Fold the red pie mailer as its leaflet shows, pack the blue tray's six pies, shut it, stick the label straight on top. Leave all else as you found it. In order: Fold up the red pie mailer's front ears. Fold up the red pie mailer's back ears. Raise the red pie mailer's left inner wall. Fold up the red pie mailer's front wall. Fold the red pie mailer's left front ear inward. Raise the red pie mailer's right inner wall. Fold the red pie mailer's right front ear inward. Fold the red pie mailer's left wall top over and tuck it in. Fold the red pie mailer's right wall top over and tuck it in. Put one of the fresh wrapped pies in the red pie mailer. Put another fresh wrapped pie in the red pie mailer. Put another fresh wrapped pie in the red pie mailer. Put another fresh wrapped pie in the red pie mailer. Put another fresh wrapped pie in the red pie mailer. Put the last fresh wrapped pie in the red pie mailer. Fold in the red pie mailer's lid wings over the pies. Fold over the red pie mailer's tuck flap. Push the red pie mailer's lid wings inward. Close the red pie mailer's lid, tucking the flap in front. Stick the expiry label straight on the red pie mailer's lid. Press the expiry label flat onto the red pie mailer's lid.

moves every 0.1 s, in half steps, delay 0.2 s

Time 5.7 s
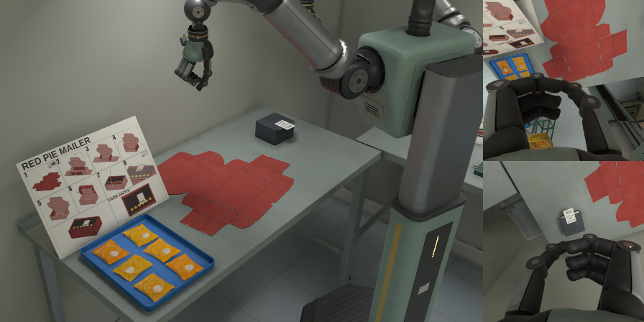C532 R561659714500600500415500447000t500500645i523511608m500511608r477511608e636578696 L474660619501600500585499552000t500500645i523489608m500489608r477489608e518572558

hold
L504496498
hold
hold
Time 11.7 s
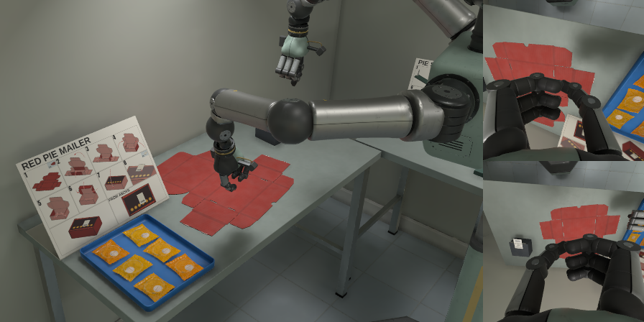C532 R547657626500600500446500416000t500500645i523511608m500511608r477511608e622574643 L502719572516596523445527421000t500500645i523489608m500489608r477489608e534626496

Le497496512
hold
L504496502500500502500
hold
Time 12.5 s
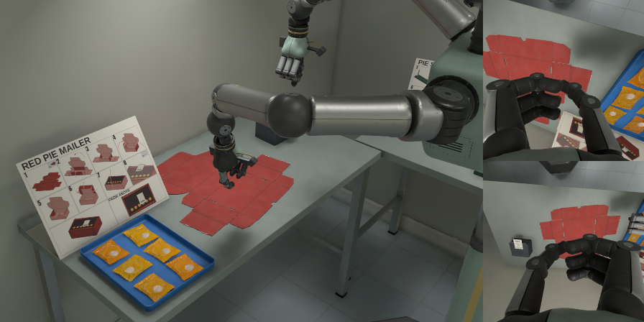C532 R547657626500600500446500416000t500500645i523511608m500511608r477511608e622575643 L501717573513597520448524418000t500500645i523489608m500489608r477489608e533624499

R504604536492498496500 L498610498
R506616540492498498500 L502614494500500502500
R508616541492498500500 L504598492
R510614539492500502500e490568539 L506568494502498502500e503536516
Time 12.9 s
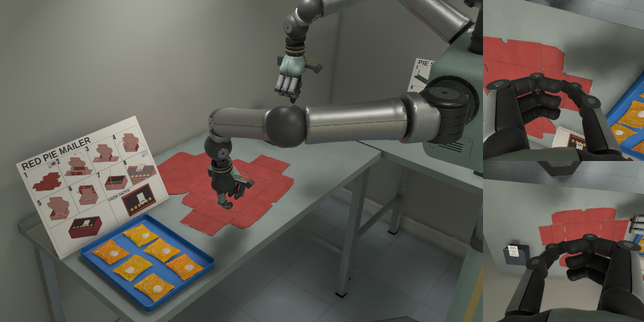C532 R548677632503600496447499415000t500500645i523511608m500511608r477511608e619584650 L500739572514597519448524418000t500500645i523489608m500489608r477489608e533633505

R512614539492500504500 L506542496
R514614537492500506500 L504518498502500502500
R514616539492500508500
R514616539494500508500
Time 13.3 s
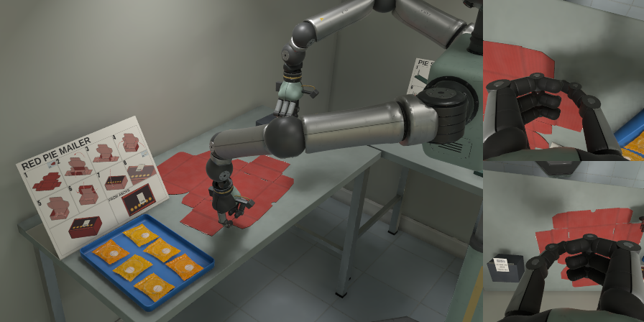C532 R549703641502599490448493415000t500500645i523511608m500511608r477511608e617599660 L501753572514597520448524418000t500500645i523489608m500489608r477489608e533642507

R516616537493502510500
R518614537491502512500
R520614537491502514500e526598542
R518604531493502514500e528596532
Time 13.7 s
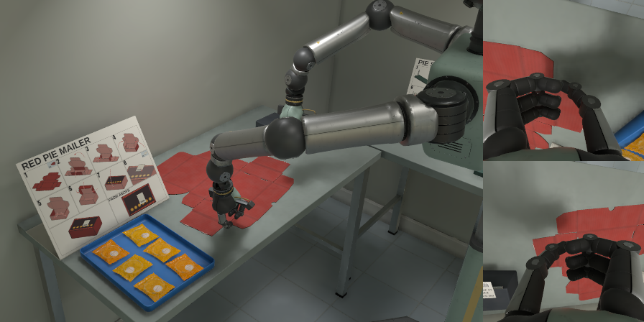C532 R550725648498599485448486416000t500500645i523511608m500511608r477511608e619616669 L501753572513597520448524418000t500500645i523489608m500489608r477489608e533642507

R515588523495502512500
R509562513498502508500
R508540504
R504518500
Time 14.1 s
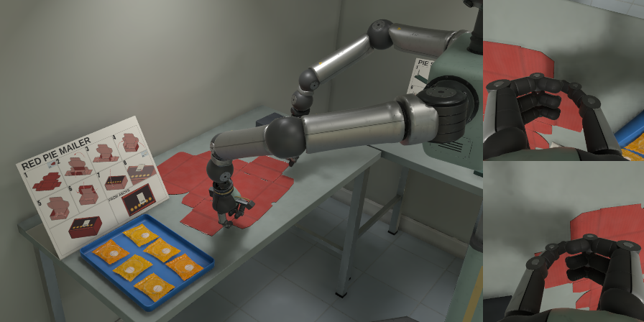C532 R553750655489597480448477418000t500500645i523511608m500511608r477511608e624634676 L501753572513597520448524418000t500500645i523489608m500489608r477489608e533642507

hold
hold
R502496500500500502500
hold
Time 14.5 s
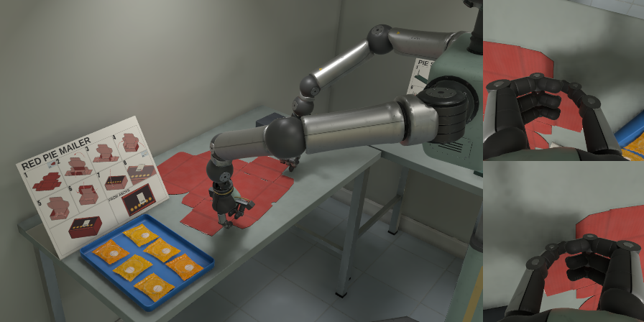C532 R554754655488597480448476418000t500500645i523511608m500511608r477511608e625639676 L501753571513597521448524418000t500500645i523489608m500489608r477489608e533642507

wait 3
R504498500 L504498500
R506498500 L506496500
hold
hold
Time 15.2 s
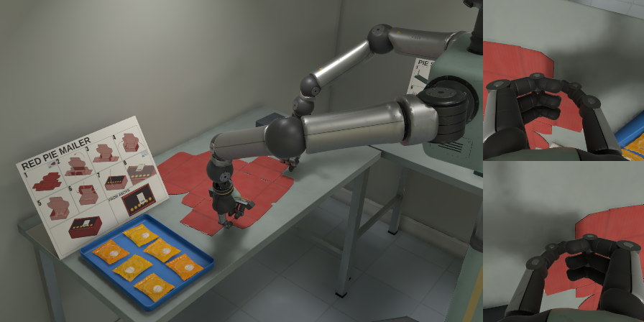C532 R554753655487597480448476418000t500500645i523511608m500511608r477511608e625639676 L501753572513597520448524418000t500500645i523489608m500489608r477489608e533642507

hold
R502510498 L506510502
R502522494 L508522504
R504522494 L508522504
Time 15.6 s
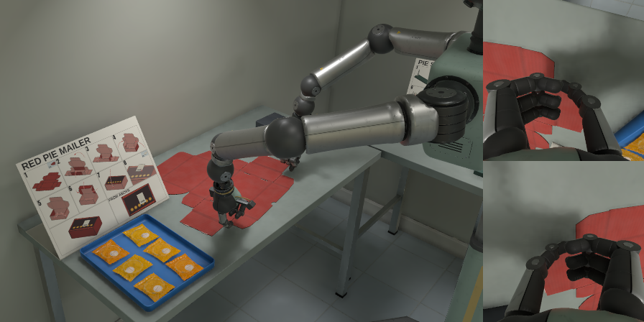C532 R554753655487597480448476418000t500500645i523511608m500511608r477511608e626638676 L501753572513597521448524418000t500500645i523489608m500489608r477489608e533642507

R502512498 L504512502
R502508498
Rt500497502
hold
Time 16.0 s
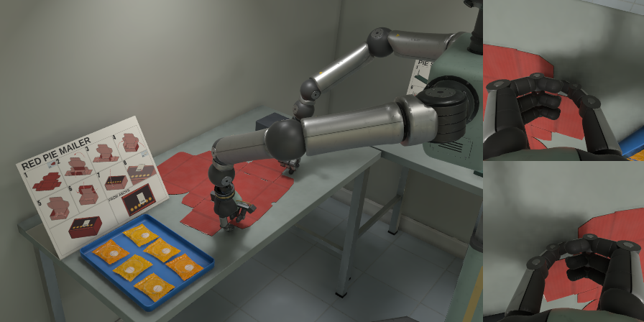C532 R554757655487597480448476418000t500503643i523511608m500511608r477511608e625641675 L502757572513597521448524418000t500500645i523489608m500489608r477489608e534645509

Rt500496503
Rt500495503 L504500502
R499502490t500495504 L508500508
R493498484t500494504 L511502515
R491498479t500494504 L513502517
R493500484t500494503 L511500513t500502501
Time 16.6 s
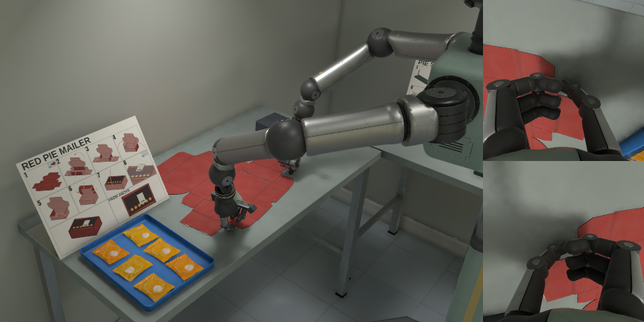C532 R554757654487597480448476418000t500502644i523511608m500511608r477511608e625641675 L503757573513597521448524418000t500499645i523489608m500489608r477489608e534645509

R499502490 L508500506
hold
hold
hold
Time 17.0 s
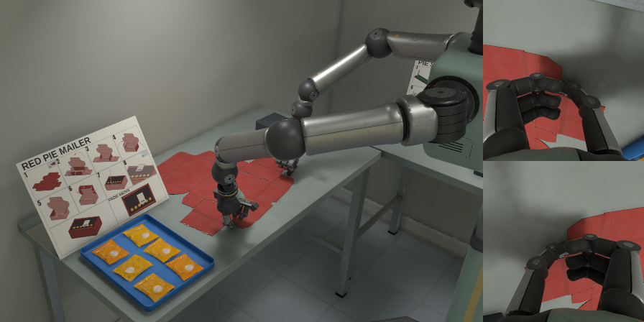C532 R552756651487597480448476418000t500500646i523511608m500511608r477511608e623641673 L504757576513597521448524418000t500499644i523489608m500489608r477489608e534645510

R502504496t500497502 L504500502
R500504494 L506500504t500502502
hold
Rt500497501
Rt500498501 Lt500502501
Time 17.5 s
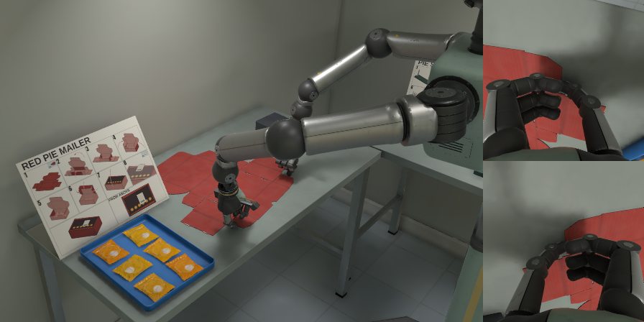C532 R551756651487597480448476418000t500499646i523511608m500511608r477511608e623641673 L505757577513597521448524418000t500500645i523489608m500489608r477489608e534645510

hold
R502504496
R500504494 L504502502
R500504492t500499501
L504502502t500502501
hold
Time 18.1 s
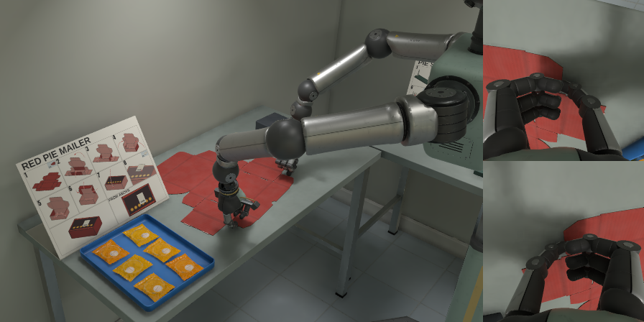C532 R551756651487597480448476418000t500499646i523511608m500511608r477511608e623641673 L505757577513597521448524418000t500500645i523489608m500489608r477489608e534645510

hold
R512504493 L514504501
R525504491t500501500 L526504501
R541504492 L544504501
R550504493 L556504501t500500501
